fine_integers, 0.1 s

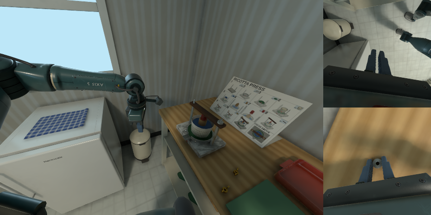R 25 -853 876, -17 -47 -87, -93 36 -1, 23. L 441 164 1043, 1 0 -100, -99 -16 -1, 8. Base. Head 10 34. Camera 116 16 1393, 81 14 -56, 17 -99 0
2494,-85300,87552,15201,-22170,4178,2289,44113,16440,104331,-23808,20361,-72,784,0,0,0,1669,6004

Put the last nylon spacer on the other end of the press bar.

2677,-85267,89354,15320,-22184,4262,35,44145,16319,104356,-23800,20356,-57,892,-16,-11,-1,1667,6004
